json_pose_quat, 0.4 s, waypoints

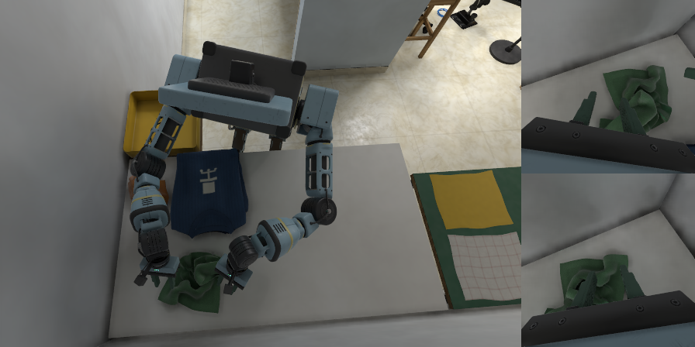R 756 -114 159, 59 11 -80, 17 -99 -1, 42. L 709 92 158, 57 -18 -80, -29 -96 0, 42. Base. Camera 628 184 1114, -34 -9 -94, -26 96 1
{"right": {"position": [0.756, -0.114, 0.159], "rotation": [0.031, -0.946, -0.077, -0.313], "gripper": 0.042}, "left": {"position": [0.709, 0.092, 0.158], "rotation": [0.048, 0.940, -0.138, 0.310], "gripper": 0.042}, "base": [0.000, 0.000, 0.000]}

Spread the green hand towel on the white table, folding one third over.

{"right": {"position": [0.815, -0.143, 0.071], "rotation": [0.021, -0.949, -0.058, -0.308]}, "left": {"position": [0.799, 0.052, 0.071], "rotation": [0.053, 0.939, -0.154, 0.305]}}
